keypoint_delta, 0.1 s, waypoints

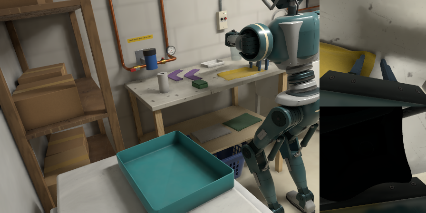R 632 496 1644, -7 100 -2, 95 7 29, 44. L 612 496 1746, -7 100 -1, 95 7 30, 46. Base. Camera 1390, -5 38 92, 99 14 0

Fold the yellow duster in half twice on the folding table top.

R501505501493499497501501498 L499507501503500499494499497 B500500500
